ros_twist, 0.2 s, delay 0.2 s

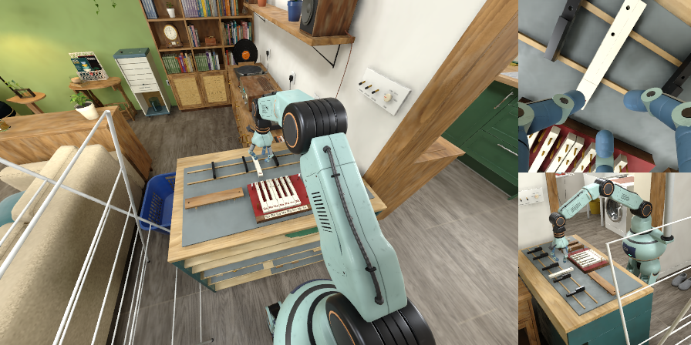R 635 26 107, 0 0 -100, 1 -100 0, 41, tips 0 -29 147, 25 14 146, -25 14 147. Base. Head -14 49. Camera 44 191 687, 64 -16 -75, -25 -97 0

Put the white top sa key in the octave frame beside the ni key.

twist: {linear: {x: 0.005, y: 0.005, z: -0.067}, angular: {x: 0.00, y: 0.00, z: 0.00}}
gripper: {position: 0.041}
thumb: {thumb_x: 0.000, thumb_y: 0.000, thumb_z: 0.000}
index: {index_x: 0.000, index_y: 0.000, index_z: 0.000}
middle: {middle_x: 0.000, middle_y: 0.000, middle_z: 0.000}
cmd_vel: {linear: {x: 0.000, y: 0.000}, angular: {z: 0.00}}
head: {pan: 0.00, tilt: 0.00}
